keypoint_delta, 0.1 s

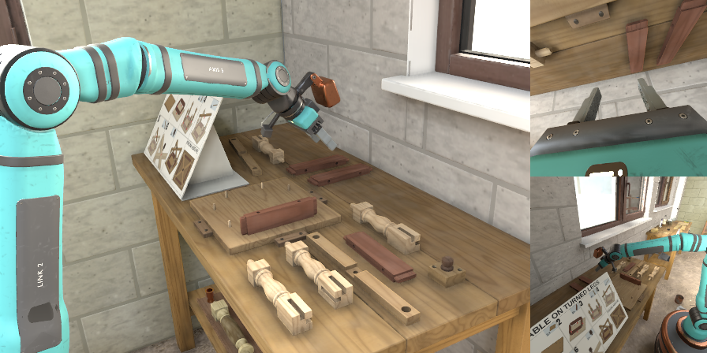R 119 428 1233, 58 77 27, -43 0 90, 65. Base. Camera 570, -3 39 92, 100 7 0

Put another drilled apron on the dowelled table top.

R535521559501500501500500501 B500500500
